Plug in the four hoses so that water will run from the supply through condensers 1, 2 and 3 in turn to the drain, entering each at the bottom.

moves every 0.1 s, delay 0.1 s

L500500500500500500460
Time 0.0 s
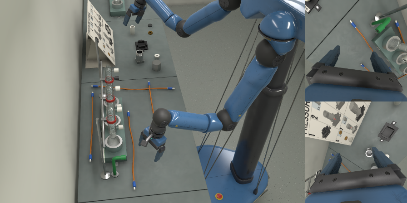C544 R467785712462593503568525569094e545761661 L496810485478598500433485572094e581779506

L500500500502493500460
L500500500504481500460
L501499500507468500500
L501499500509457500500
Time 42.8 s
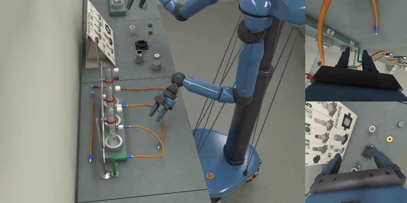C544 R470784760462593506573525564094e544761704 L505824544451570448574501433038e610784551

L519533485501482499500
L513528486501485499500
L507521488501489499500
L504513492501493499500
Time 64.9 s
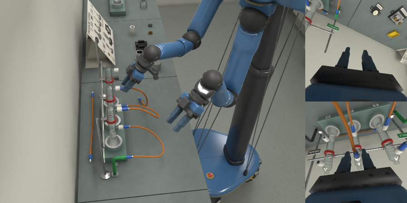C544 R466777555444583493512499401038e550750617 L518746467439571465549500413038e584766530

R502499501
R510495504500503500500
R520492508500506499500
R529496519500510499500
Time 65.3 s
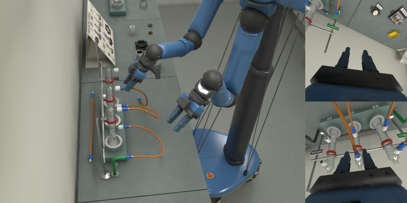C544 R469775556444583494509499400038e551751618 L518746467439571466549500413038e584766529

R533503529500514499500
R526516536501516499500
R515528538501517499500
R506537536500517499500
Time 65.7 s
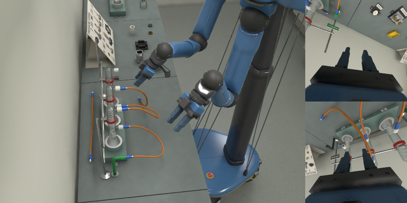C544 R481779569445584506488500401038e559758624 L518746467438571466549500413038e584766529

R501541532500516499500
R498543529500515499500
R498543527500514500500
R500543526500514500500
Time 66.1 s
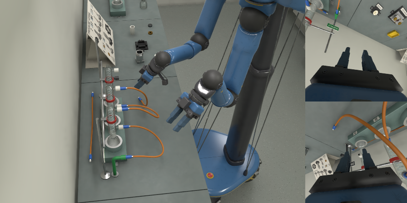C544 R482798584449584519464500407038e563762631 L518746467439571466549500413038e584766529

R501543526500514500500
R502543526500514501500
R504543526500514501500
R505543525500514500500
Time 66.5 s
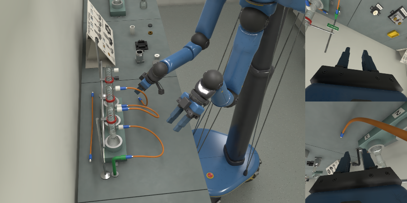C544 R483820597455584531442499418038e564764636 L518746467439571466549500413038e584766529

R505542524501513500500
R503535520501511500500
R502526514500508500500
R501516508499505500500
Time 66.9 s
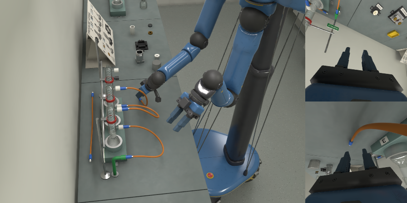C544 R484835605461583539430500429038e562764636 L518746467439571466549500413038e584766529

R500508505499503500500
R500503503
R500501501
hold
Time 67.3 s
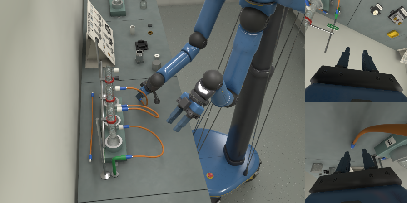C544 R484838607462584540427500431038e561763636 L518746467439571465549500413038e584766529

R500500500
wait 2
R497514507
R494527512501501500500
R495525511
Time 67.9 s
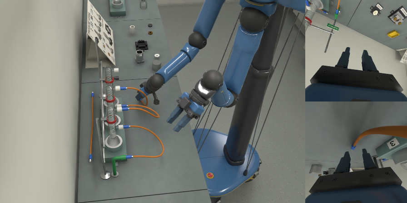C544 R483845610463583541427500432038e558762635 L518746467439571466549500413038e584766529

R496515507
R499508504
hold
hold
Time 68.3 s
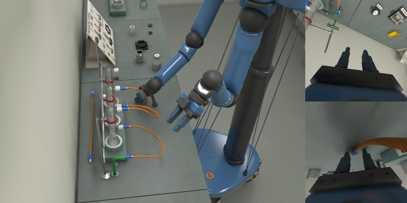C544 R482849612463583541427500432038e556761634 L518746467439571466549500413038e584766529

hold
hold
R500500500500500500462
hold
hold
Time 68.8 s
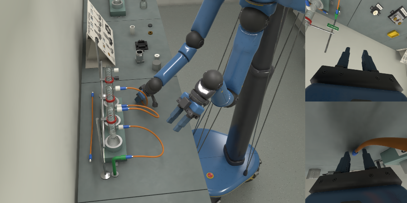C544 R482849612463583541427500432037e556761634 L518746467439571466549500413038e584766529

R500499500
hold
hold
R499493500500498500500
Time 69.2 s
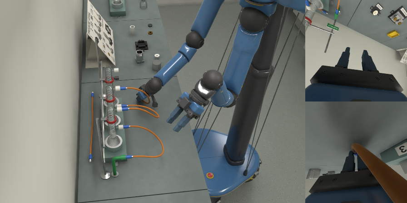C544 R482849612462583541427500432013e556761634 L518746467439571466549500413038e584766529

R499482499500494501500
R499472496501490502500
R498466494502486503500
R497465491503484503500
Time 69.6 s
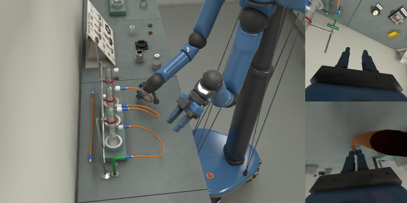C544 R481842611458583537433500426013e562764638 L518746467439571466549500413038e584766529

R497469489503483504500
R496472488503483504500
R496474487503483504500
R497475486502483505500
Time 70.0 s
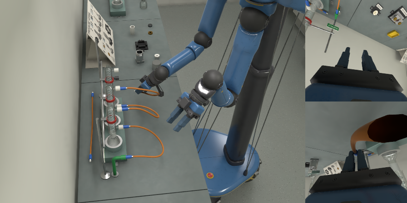C544 R480826605444578527457500410013e571768645 L518746467439571466549500413038e584766529

R499476485501484505500
R499477484501484505500
R500478483501483505500
R497479482501483505500
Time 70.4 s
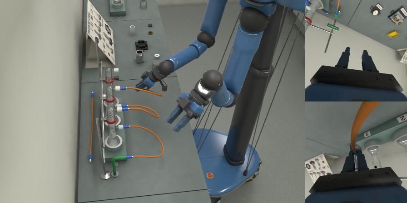C544 R479816599433573512482500402013e575769648 L518746467439571466549500413038e584766529

R492482483500483505500
R487486485500485505500
R485491489500489503500
R487495493500492502500
